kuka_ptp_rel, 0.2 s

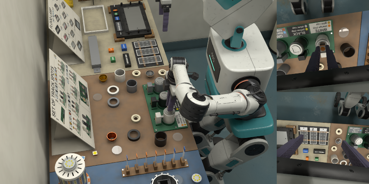R joints 147 78 -111 117 -63 115 -137, 310 -370 268, 0 0 -100, 0 100 0, 128. L joints 117 25 -105 124 -76 75 -81, 332 69 115, 7 1 -100, -9 100 0, 18. Torso joints 279. Base. Camera 571 1162 1422, -6 -67 -74, -100 9 0

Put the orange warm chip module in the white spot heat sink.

R: PTP_REL {A1 -0.03, A2 -0.03, A3 -0.03, A4 -0.05, A5 -0.03, A6 -0.03, A7 -0.04}
L: PTP_REL {A1 -0.10, A2 -0.02, A3 -0.08, A4 0.08, A5 -0.14, A6 -0.08, A7 0.10}
L: GRIP(12.4)
